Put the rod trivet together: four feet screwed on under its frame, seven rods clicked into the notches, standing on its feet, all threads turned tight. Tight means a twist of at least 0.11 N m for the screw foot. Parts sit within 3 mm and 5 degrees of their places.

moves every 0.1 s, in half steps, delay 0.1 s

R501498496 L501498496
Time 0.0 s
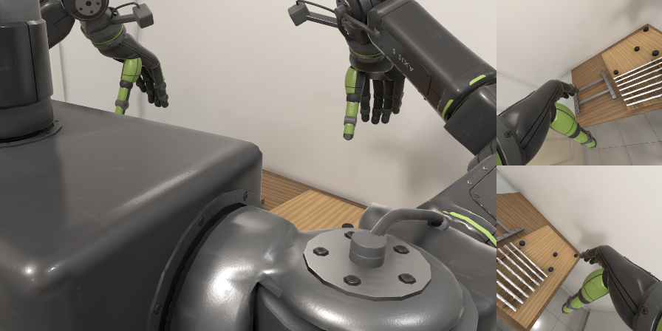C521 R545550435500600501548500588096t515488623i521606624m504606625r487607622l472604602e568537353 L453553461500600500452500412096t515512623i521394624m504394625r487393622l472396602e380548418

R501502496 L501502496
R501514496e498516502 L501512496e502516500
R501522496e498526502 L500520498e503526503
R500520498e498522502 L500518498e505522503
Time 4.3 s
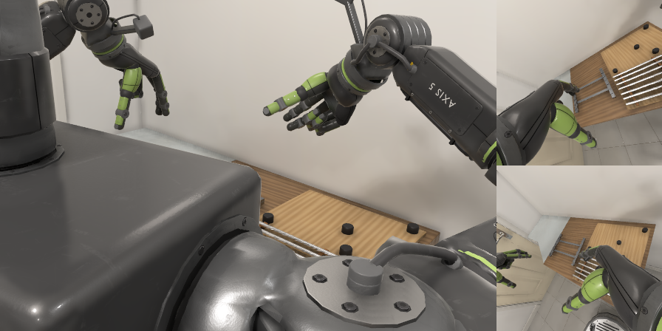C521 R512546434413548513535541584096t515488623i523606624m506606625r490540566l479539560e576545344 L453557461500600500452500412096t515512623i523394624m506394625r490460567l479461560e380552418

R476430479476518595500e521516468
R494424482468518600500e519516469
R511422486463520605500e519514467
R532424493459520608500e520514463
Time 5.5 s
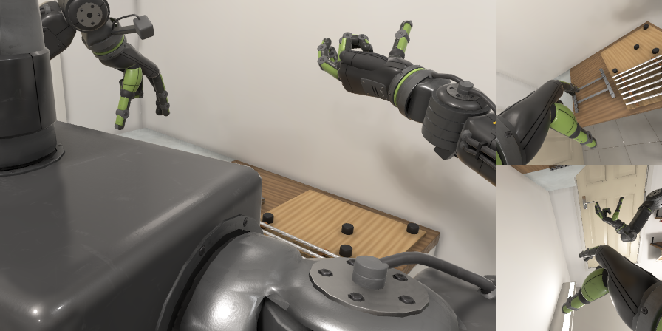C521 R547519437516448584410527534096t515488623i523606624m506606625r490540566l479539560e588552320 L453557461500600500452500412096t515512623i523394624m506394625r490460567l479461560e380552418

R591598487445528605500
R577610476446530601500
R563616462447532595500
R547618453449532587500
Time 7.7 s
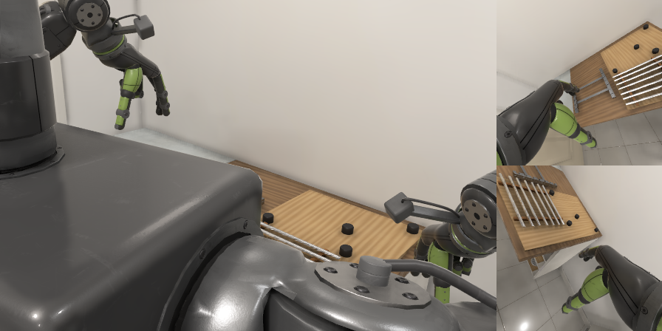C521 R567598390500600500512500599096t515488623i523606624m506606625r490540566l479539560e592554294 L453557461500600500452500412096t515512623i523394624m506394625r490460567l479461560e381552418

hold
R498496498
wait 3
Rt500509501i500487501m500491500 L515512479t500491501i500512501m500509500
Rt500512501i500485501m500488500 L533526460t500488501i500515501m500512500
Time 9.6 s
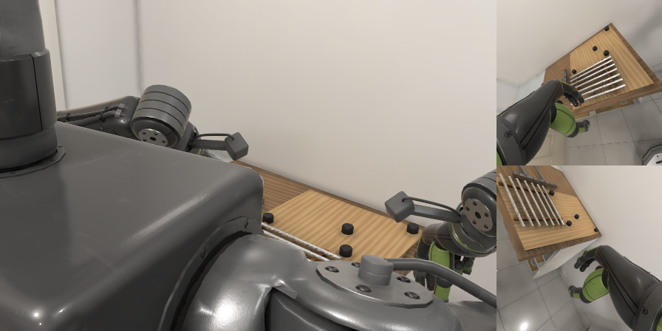C521 R567598390500600500512500599035t515522624i524571625m507572625r490540566l479539559e592553293 L490590417500600500455500411035t515479624i524429625m506429625r490460566l479461560e410562425

Rt499496501l500500501 L550542439500498500500t500501500i500499500m500499500r500500501e577482502
L537532453r500500501
L518516475i500498501
L504504493
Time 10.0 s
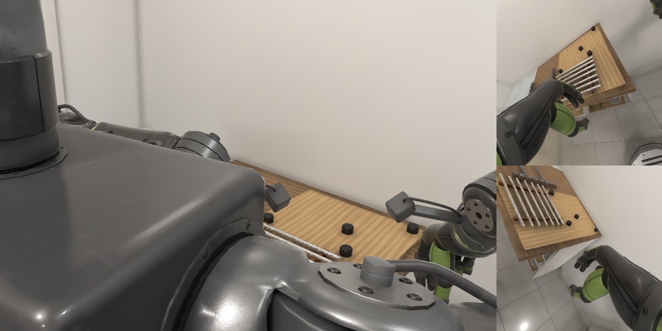C521 R567598389500600500512500599036t515522624i524572625m507573625r490540566l478539560e592553293 L501599404499600501456501410032t515477624i524430625m506429625r490460566l479461559e427560425

hold
hold
hold
hold
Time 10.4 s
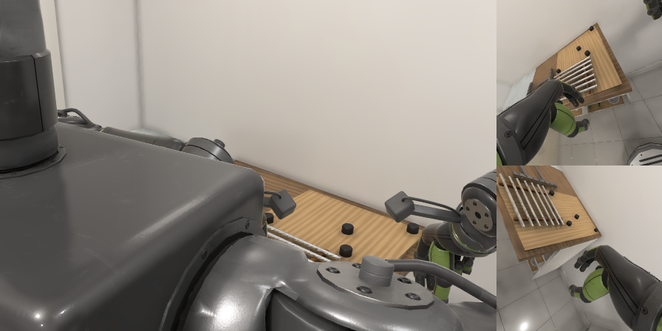C521 R567598390500600500511500599036t515521624i524572625m507573625r490540566l478539560e592553294 L502600403500600501456500410034t515478624i524429626m506429625r490460566l479461559e428561425

L497498497
L497496497
L496496499
hold
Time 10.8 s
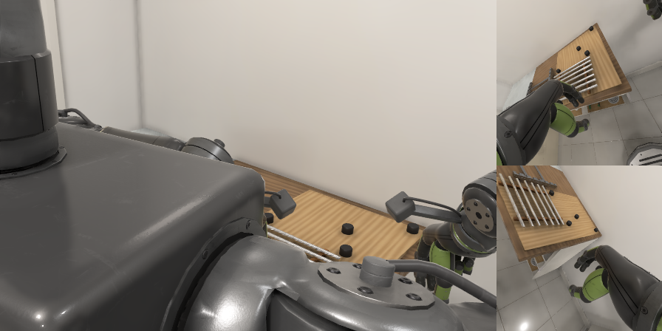C521 R567598389500600500512500599036t515521624i524572625m507573625r490540566l478539560e592553293 L502600403500600500456500410034t515478624i524429626m506429625r490460566l479461559e428561425

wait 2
B501502500
B504507498
B508514496
B512522494
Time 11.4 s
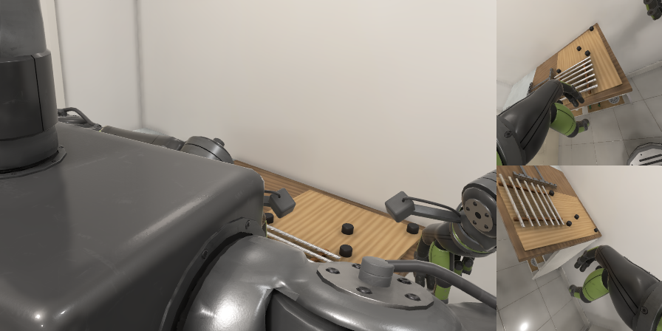C521 R567598390500600500512500599036t515521624i524572625m507573625r490540566l478539560e591553294 L502600403500600501456500410034t515478624i524429626m506429625r490460566l479461559e427561426

B516529492
R495498503 B520535491
B524541489
B527547487
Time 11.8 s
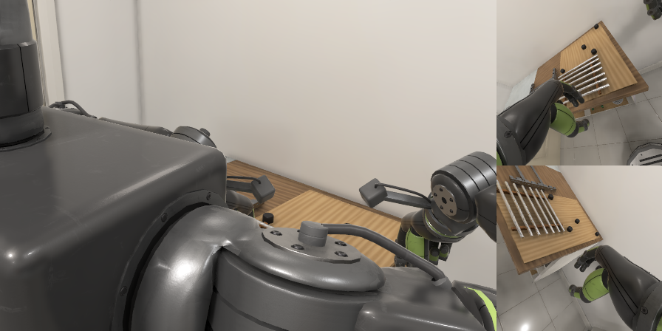C521 R561598399500600500514500599036t515521624i524572625m507573625r490540566l478539560e584553303 L496600415500600501454500411034t515478624i524429626m506429625r490460566l479461559e422561438

B530551486
B532555486
B533558485
B534560483
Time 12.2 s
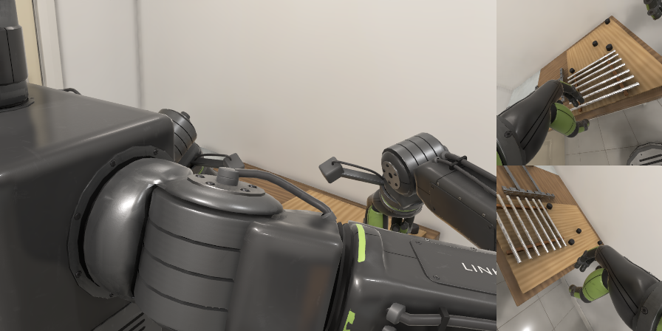C521 R552598417500600500518500598036t515521624i524572625m507573625r490540566l478539560e570553320 L488600435500600501450500413034t515478624i524429626m506429625r490460566l479461559e414561461

B536561483
B536561484
B535560484
B534559484
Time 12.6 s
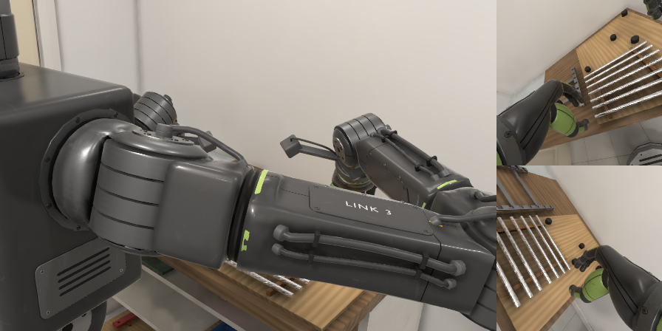C521 R541598438500600500523500597036t515521624i524572625m507573625r490540566l478539560e555553340 L478600460500600501446500416034t515478624i524429626m506429625r490460566l479461559e407561489

B532556485
B530553486
B528548487
B525543488
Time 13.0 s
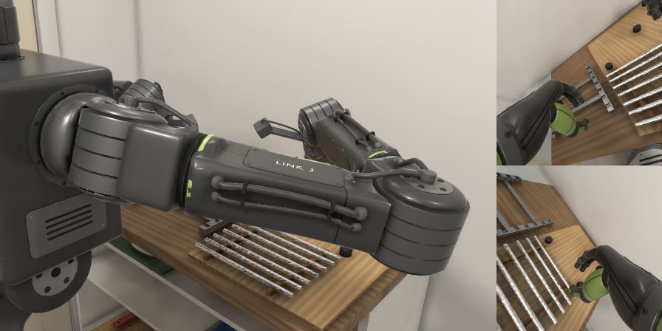C521 R533598457500600500527500596036t515521624i524572625m507573625r490540566l478539560e541553360 L471600481500600500442500418034t515478624i524429626m506429625r490460566l479461559e400561516

B522537489
B518532491
B514525494
B510518496
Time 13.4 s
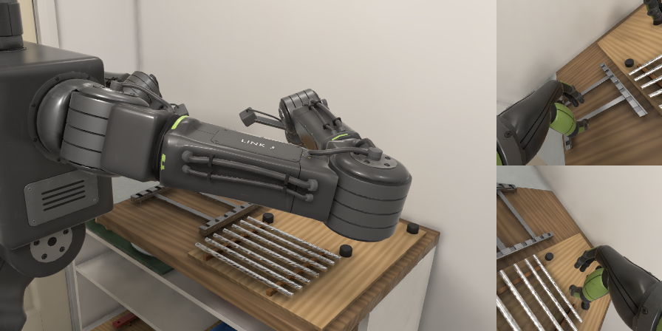C521 R527598473500600500530500595036t515521624i524572625m507573625r490540566l478539560e533553374 L466600499500600500439500420034t515478624i524429626m506429625r490460566l479461559e397561534

B506510497
hold
hold
hold
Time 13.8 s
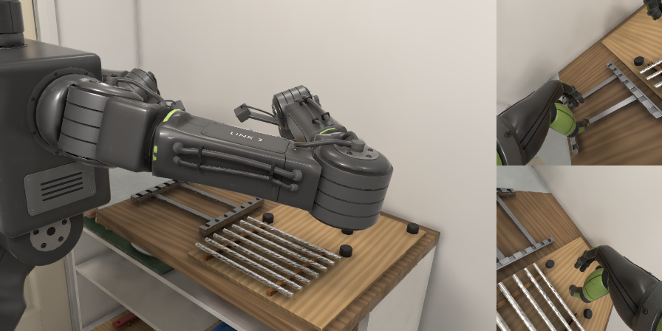C521 R525598478500600500531500595036t515521624i524572625m507573625r490540566l478539560e530553378 L464600505500600500439500421034t515478624i524429626m506429625r490460566l479461559e396561540

hold
hold
hold
hold
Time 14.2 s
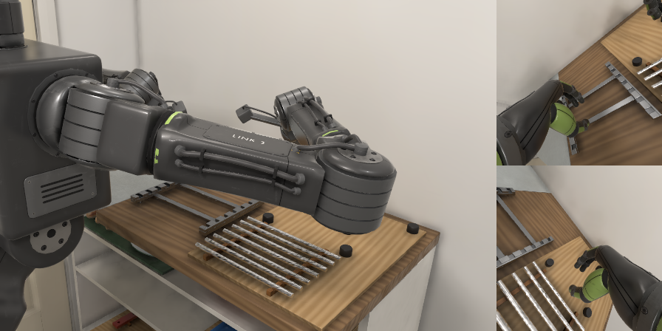C521 R526598477500600500531500595036t515521624i524572625m507573625r490540566l478539560e530553378 L465600504500600501439500421034t515478624i524429626m506429625r490460566l479461559e396561540

hold
L500524498t500498501i500502500m500502501
L505552497500502500500t500495500i500503500m500502500r500500499
L507570495498504500500t500499500i500501500m501500500
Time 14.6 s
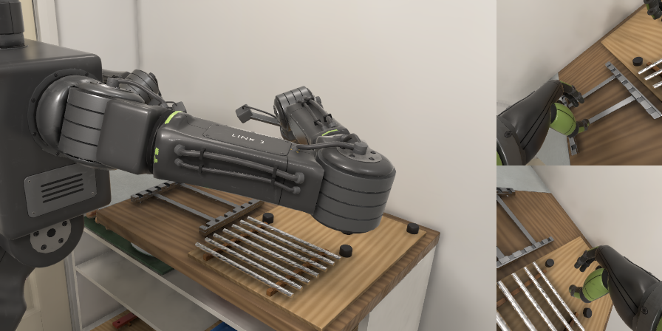C521 R526598477500600500531500595036t515521624i524572625m507573625r490540566l478539560e530553378 L465602504500600501439500421033t515478624i524429626m506429625r490460566l479461559e396562540

L505574497t500500499m500501500
L502566498t500501500e493530492
L500552498m500501500e495520495
L498542498i500501500
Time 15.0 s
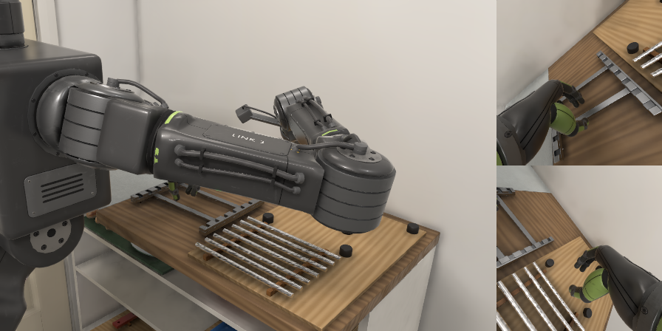C521 R526598477500600500531500595036t515521624i524572625m507573625r490540566l478539560e530553378 L466617503499600500437499422030t515476624i524430626m506431625r490460566l479461559e394570538

L496538499
L498522500
hold
Li500499500m500499500
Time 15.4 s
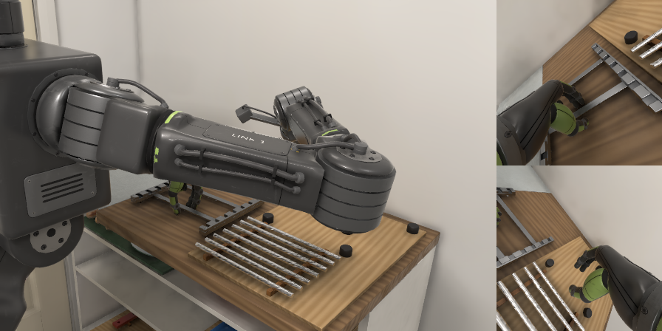C521 R525598477500600500531500595036t515521624i524572625m507573625r490540566l478539560e530553378 L467625503500600500437500422029t515476624i524432625m507431625r490460566l479461559e394573537

hold
Lt500495500i500505500m500505500
Li500504500m500504500
Lt500495500i500505500m500505500
Lt500496500i500506500m500505500
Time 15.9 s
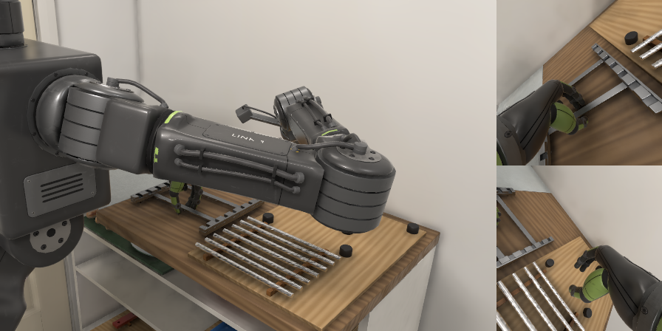C521 R526598477500600500531500595036t515521624i524572625m507573625r490540566l478539560e530553378 L467625503500600500437500422022t515472624i524434626m506435625r490460566l479461559e394573537

Lt500496500
Lt500496500i500506500m500505500
Lt500496500i500507499m500505500
Lt500501500i500507499m500505500
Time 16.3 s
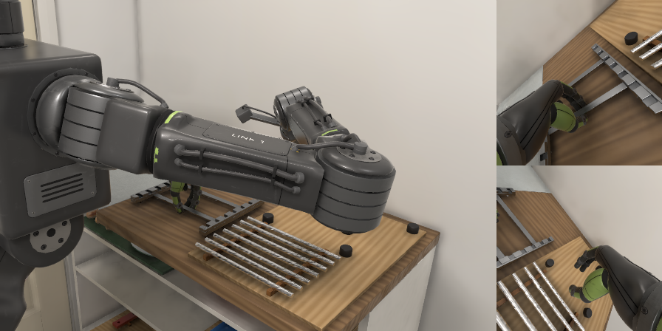C521 R525598477500600500531500595036t515521624i524572625m507573625r490540566l478539560e530553378 L467625503500600500437501422014t515468625i524439626m507440625r490460566l479461559e394573537

Li500507500m499500500
Lt501491497i499504498m499504498
Lt503474491i498509496m499510495r500500498l500499498
Lt505462482i496516492m499517491r500500497l501500497
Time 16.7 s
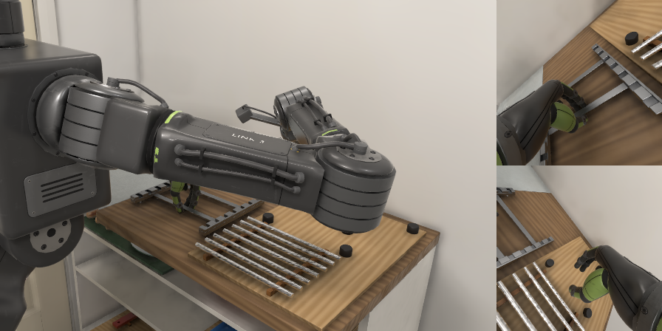C521 R526598477500600500531500595036t515521624i524572625m507573625r490540566l478539560e530553378 L467625503500600500437500422010t515468624i524443626m506442625r490460566l479461559e394573537

Lt505461480i496519491m499518490l501499497
Lm500519489r500500497l501499498
Lr500500497l500500498
Lm498518490l500500498
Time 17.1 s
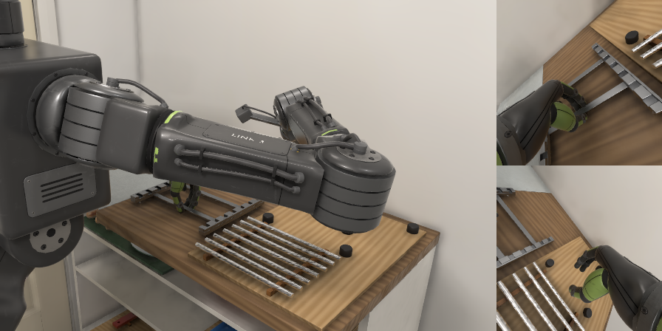C521 R525598477500600500531500595036t515521624i524572625m507573625r490540566l478539560e530553378 L467625504500600500437500422008t516465624i526443625m507443625r490460562l479460555e393573537

R498498500 Lr500500497l500500498
hold
Lr500499497l500499498
hold
L497500497498502502500
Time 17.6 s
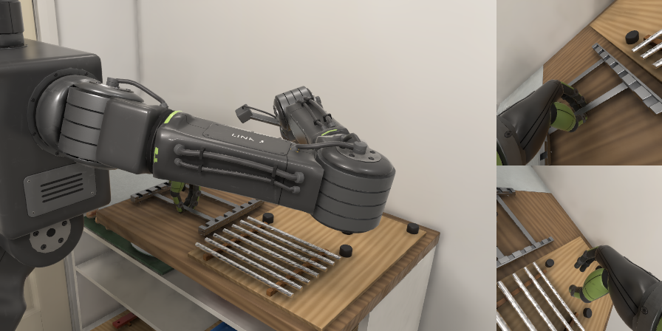C521 R525598477500600500531500595036t515521624i524572625m507573625r490540566l478539560e530553378 L467625504500600500438500422008t516465624i526443625m505443625r491459558l479459552e394573537

L498500498491502506500r499499499l500499499
L500498500483500511500
L500498500481500514500
L500498500483502513500i493519491m500518490r500499499
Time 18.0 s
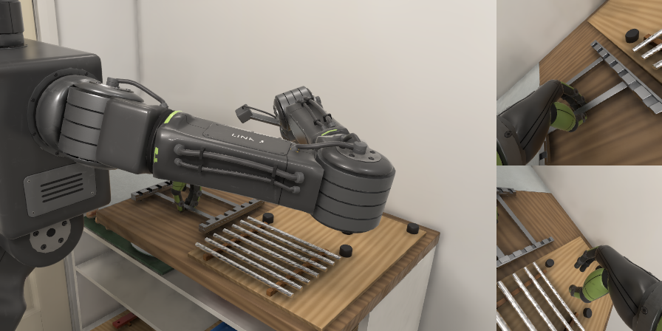C521 R525598477500600500531500595036t515521624i524572625m507573625r490540566l478539560e530553378 L467625503494600492438490422000t516453620i525447623m505452621r490458557l478458551e393573537

L500494500490502508500t503479488i494516493m500507497
Lr500499499
Lt504478487
Lt504477487i495518492m500507496
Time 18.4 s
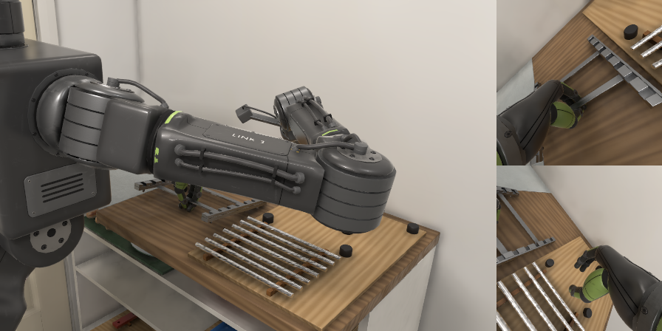C521 R526598477500600500531500595036t515521624i524572625m507573625r490540566l478539560e530553378 L467625503489598486438482424000t516450619i525447624m505455619r490457556l478458551e393572537

L498496500500500498500m500508496
L497488497506500493500
L495478495513500488500t503477486i493518492
L490462492519502486500e505484505
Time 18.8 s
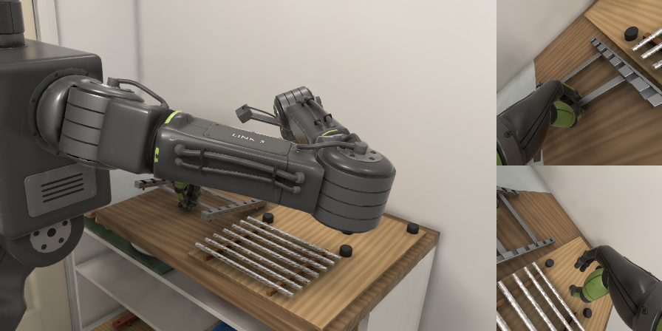C521 R526598477500600500531500595036t515521624i524572625m507573625r490540566l478539560e530553378 L467624503492599489438486423000t517449619i526448624m505457619r490457556l478458551e393572537

L482450488519502486500i493519491e507476508
L473436484512502490500i494520490
L463424482505504497500
L463420482e501460513
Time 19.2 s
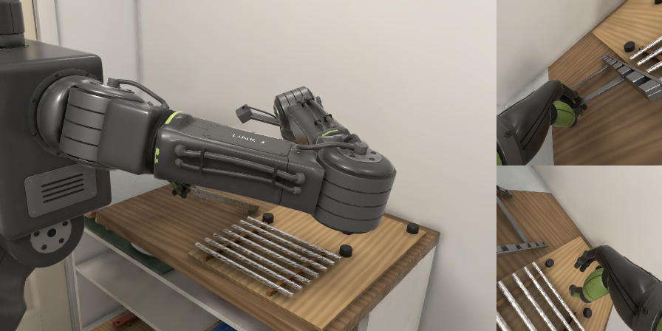C521 R526598477500600500531500595036t515521624i524572625m507573625r490540566l478539560e530553378 L463613501500600500436500423000t516448619i524447625m505458618r490457556l478458551e394568538

L466428485500502500500e508440512
L476444489500502500500e508434512
L483458492t505478486e504438511
L489466494e505444507
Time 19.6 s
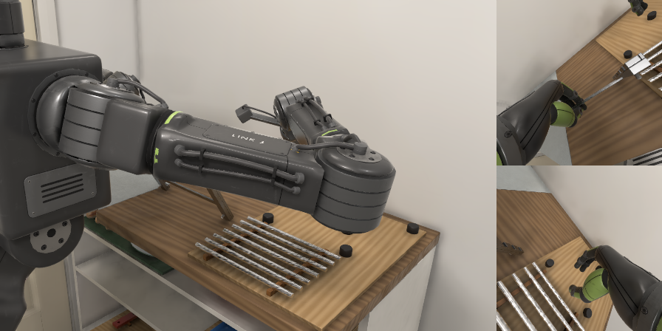C521 R525598477500600500531500595036t515521624i524572625m507573625r490540566l478539560e530553378 L457600498501600500435500424000t516447619i523447625m505458618r490457556l478458551e394557541

L491464496e503444505
L491466496t504478486m500505498e506444499
L493468496e502444498
L495476497e500468500
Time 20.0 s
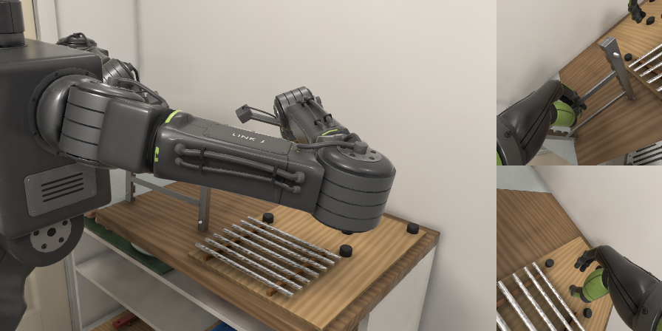C521 R526598477500600500531500595036t515521624i524572625m507573625r490540566l478539560e530553378 L455594497500600500435500424000t516448619i523447625m505459618r490457556l478458551e395545542

L496488499i495521490e500488498
L498506500e502504498
L500518502t504477486e500512500
L508518512m500505497e496512501
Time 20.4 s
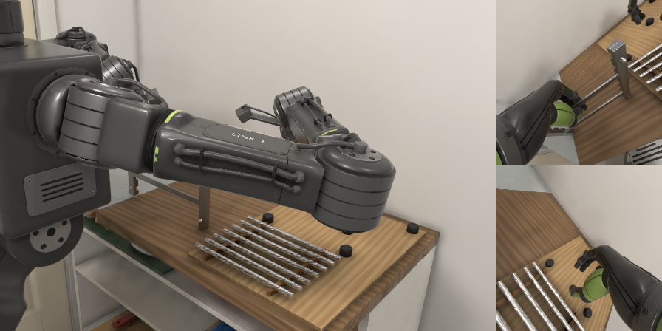C521 R526598477500600500531500595036t515521624i524572625m507573625r490540566l478539560e530553378 L455594497500600500435500424000t516448619i524448625m505459619r490457556l478458551e395542542

L517514524e491506504
L534506542
L545506557i495519491m500505497
L552516564i495518491
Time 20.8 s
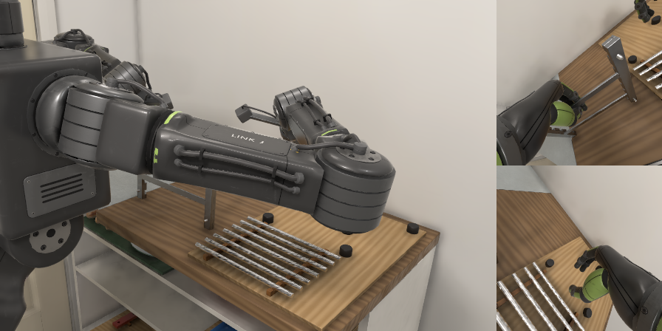C521 R525598477500600500531500595036t515521624i524572625m507573625r490540566l478539560e530553378 L461596504500600500435500424000t515447619i524449625m505459618r490457556l478458551e394543543

L550528564500500500500
L545542557
L542554550
L536558542
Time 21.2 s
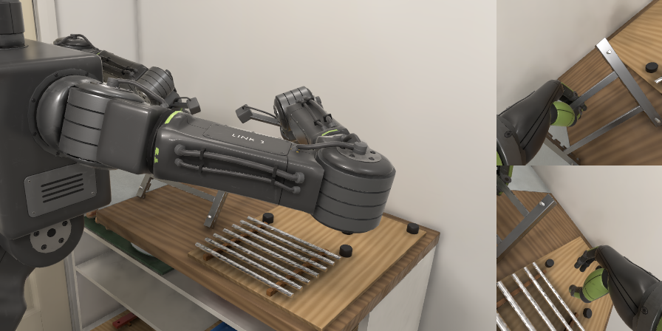C521 R526598477500600500531500595036t515521624i524572625m507573625r490540566l478539560e530553378 L473603517499600500435499424000t515447619i523448625m505460618r490457556l478458551e392546543

L527556534i495520490
L518550522
L510542512
L507538508i494518491
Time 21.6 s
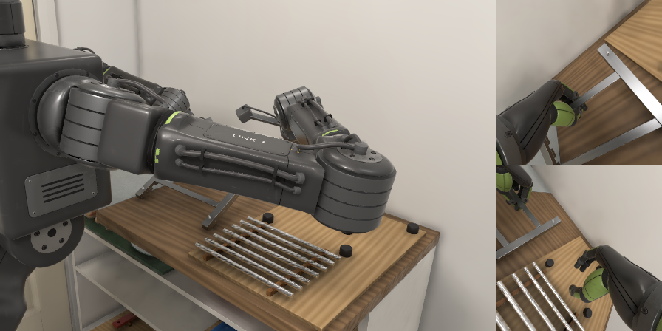C521 R526598477500600500531500595036t515521624i524572625m507573625r490540566l478539560e530553378 L479615524499600500435499424000t515447619i525449625m505460618r490457556l478458551e394553542

L505536507
L507534508i494518491
L506528509
L503514505
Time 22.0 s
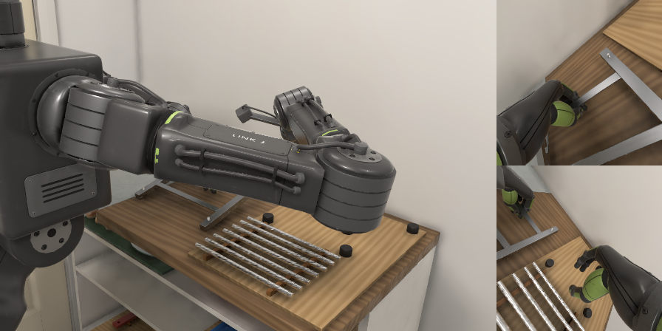C521 R526598477500600500531500595036t515521624i524572625m507573625r490540566l478539560e530553378 L480624526499600500435499424000t515447619i524448625m505460618r490457556l478458551e395559541

L500502502
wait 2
Lt503488494i497510496m500502499
Lt501500500i500501500m500501500
Lt500502500i500498500m500498500
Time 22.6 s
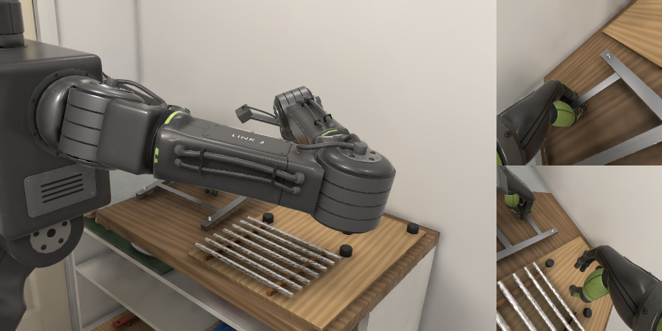C521 R525598477500600500531500595036t515521624i524572625m507573625r490540566l478539560e530553378 L481625527500600500435500424000t515447619i523449625m505460618r490457556l478458551e395560540

Lt500504500i500496500m500495501
Lt499513502i501489500m500486503r500501502l500501501
Lt499526504i500484500m500477506r500503503l501503503
Lt499524506i500481500m501474507r500502506l501502505
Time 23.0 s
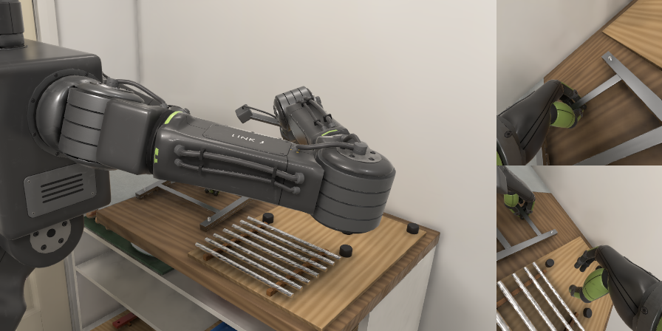C521 R525598477500600500531500595036t515521624i524572625m507573625r490540566l478539560e530553378 L481625527500600500435500424000t516449618i524445624m505458617r490457556l478459551e395560540

L498494500i499483500m502475504r500501504l500501503
L498472500t500505502i499488501m502483502l500500502e501478504
L493450503i500500501m501495502r500500502l500500502
L477438513500504500500t500501500i500506501m500506500
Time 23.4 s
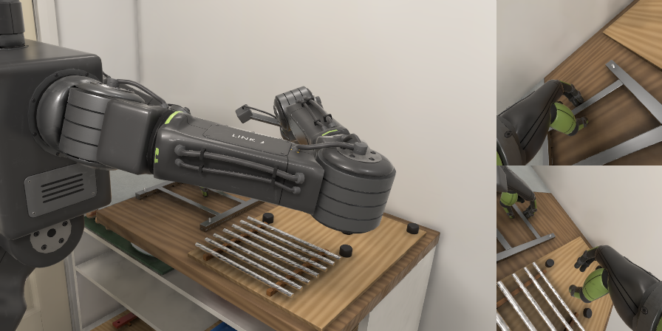C521 R525598477500600500531500595036t515521624i524572625m507573625r490540566l478539560e530553378 L481623527500600500435500424034t515473624i523425624m507424625r490460561l478461556e395558541

L453438527500508500500t500501500i501507501m499509500r500500502
L432452543500512500500i500504500r500500502l501500502
L418472550500516500500i500502500r500500502e396474519
L413484555500518500500r500500502e389476511
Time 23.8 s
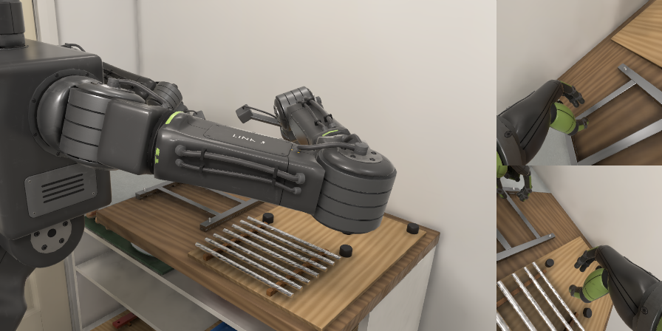C521 R526598477500600500531500595036t515521624i524572625m507573625r490540566l478539560e530553378 L473611533500600500431500428029t515474624i524431626m506431626r490460564l478461558e383551545

L413484555500518500500l500500501
L413484553498516500500
L415482553498516500500
L415484553500516500500
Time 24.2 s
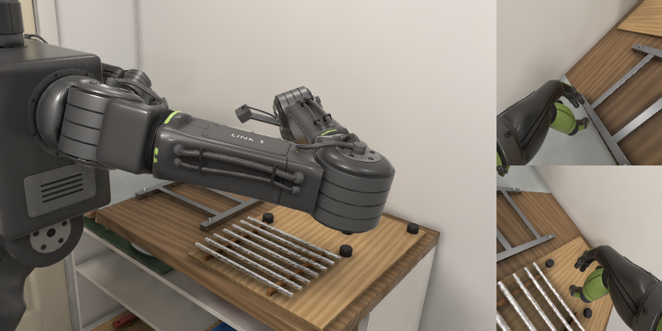C521 R525598477500600500531500595036t515521624i524572625m507573625r490540566l478539560e530553378 L454608545500600500422500437028t515475625i524432626m506431626r490460566l479461559e359547546

L413484553500516500500
L413484553500516500500
L417484554500516500500e423486467
L431486545500514500500e443490471
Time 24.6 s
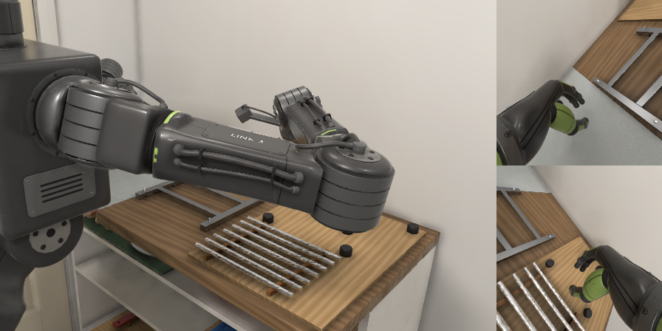C521 R525598477500600500531500595036t515521624i524572625m507573625r490540566l478539560e530553378 L435605557500600500415500447028t515475625i524432626m506431626r490460566l479461559e337545539

L448490532500510500500e461496479
L472494516500506500500e482498490
L491496504
hold
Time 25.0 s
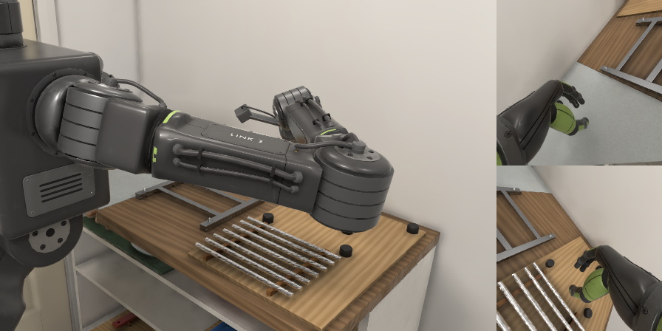C521 R525598477500600500531500595036t515521624i524572625m507573625r490540566l478539560e530553378 L424603565501600500411500454028t515475625i523432626m506431626r490460566l479461559e328544535

hold
hold
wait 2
L501498496
hold
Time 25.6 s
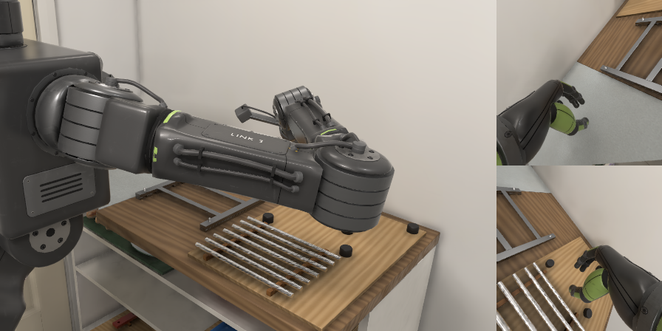C521 R525598477500600500531500595036t515521624i524572625m507573625r490540566l478539560e530553378 L424603565500600500411500454028t515475625i523432626m506431626r490460566l479461559e328544535

hold
hold
R495504505500492500500
R489512512500484500500
R482520519500476500500
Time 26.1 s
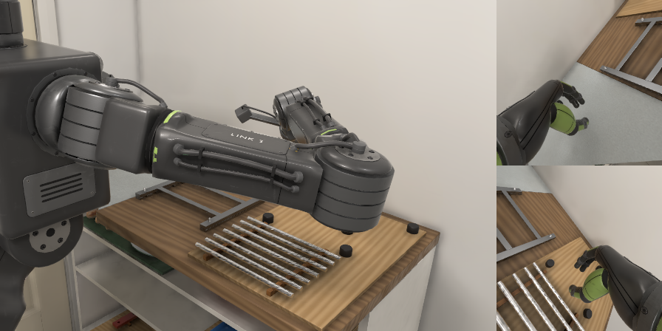C521 R525598478500600500529500596036t515521624i524572625m507573625r490540566l478539560e530554379 L424603564500600500411500454028t515475625i524432626m506431626r490460566l479461559e328544535

R479522522500470500500
R480524524500468500500
R479524524502466500500
R479524524502466500500
